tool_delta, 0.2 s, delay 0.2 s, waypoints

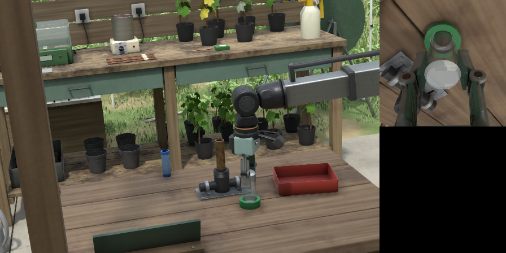R 114 693 1605, 0 100 0, -38 0 -93, 37. Base. Camera 770, -2 31 95, 100 7 0

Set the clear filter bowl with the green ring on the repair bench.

R500500501500500500527 B500500500
